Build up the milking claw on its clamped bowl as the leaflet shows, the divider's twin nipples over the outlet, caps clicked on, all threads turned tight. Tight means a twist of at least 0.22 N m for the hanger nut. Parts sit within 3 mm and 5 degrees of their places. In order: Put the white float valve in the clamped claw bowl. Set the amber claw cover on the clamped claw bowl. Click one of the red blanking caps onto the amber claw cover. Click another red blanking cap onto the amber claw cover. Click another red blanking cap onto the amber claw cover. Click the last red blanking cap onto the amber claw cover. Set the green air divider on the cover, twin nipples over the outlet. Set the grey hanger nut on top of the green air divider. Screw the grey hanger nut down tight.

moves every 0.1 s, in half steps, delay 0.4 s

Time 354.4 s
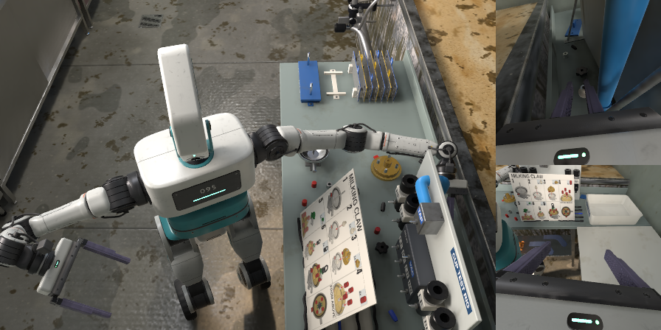C552 R407752358581558489482507402128e320767408 L641812424488553416401500514026e576776497

L490518491500508500500
L494518492
L497516494
L498516496
L500510497
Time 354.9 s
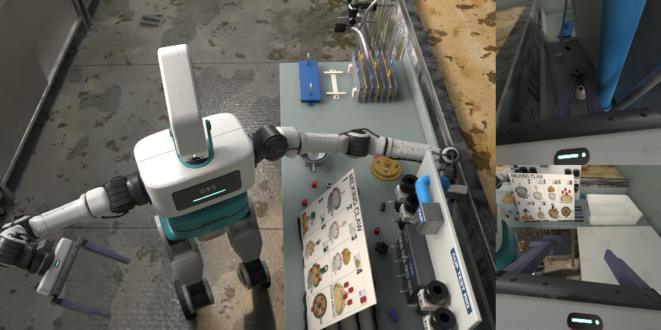C552 R407752358581558489482507402128e320767408 L639815421481552417403500523026e578776490

hold
hold
L500500500500500500483
hold
hold
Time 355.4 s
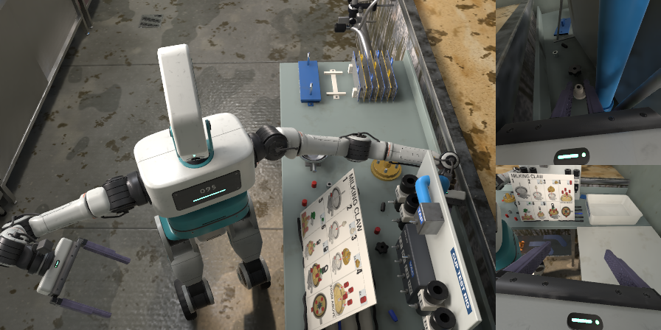C552 R407752358581558489482507402128e320767408 L638819420479552417403500524026e578777488

hold
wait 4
L503488503500498500500
L506476505500496500500
L509466511500494500500
L513462515500490500500
